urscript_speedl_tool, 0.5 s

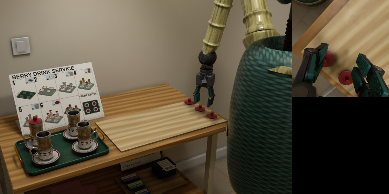R 293 697 1579, -2 100 0, -85 -1 52, 60. Base. Camera 809, 0 39 92, 100 0 0

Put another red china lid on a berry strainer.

speedl(in_tool([-0.071, -0.057, 0.056, 0.00, 0.00, 0.00]), a=5)
rq_move(119)
set_base([0.000, 0.000, 0.000])
